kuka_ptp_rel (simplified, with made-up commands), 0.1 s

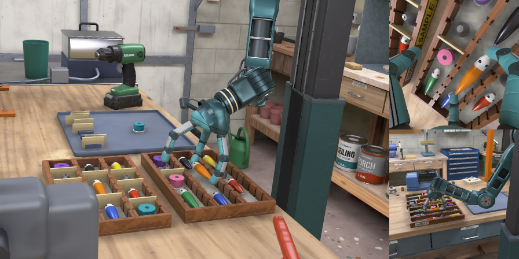R joints -74 18 92 -52 -77 -122, 334 413 58, 35 8 -93, -91 -19 -36, 119, tips 0 -68 153, 59 34 152, -59 34 152. Torso joints 770. Base. Camera 538 1486 490, -18 -94 -30, -98 16 8

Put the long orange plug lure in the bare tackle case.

PTP_REL {A1 0.04, A2 -0.02, A3 -1.23, A4 -0.23, A5 0.80, A6 0.99}
GRIP(104.5)
SET_middle({middle_x 1.0, middle_y 0.0, middle_z 1.0})
